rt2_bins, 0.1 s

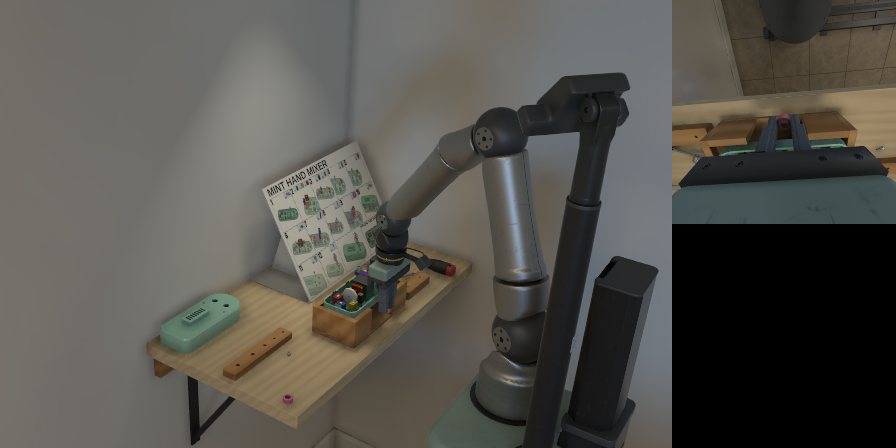R 395 -105 72, 0 0 -100, 0 100 0, 19. Base. Camera -376 1331 1080, 48 -75 -44, -83 -55 4

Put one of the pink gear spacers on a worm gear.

0 130 126 143 128 128 121 255 128 128 128
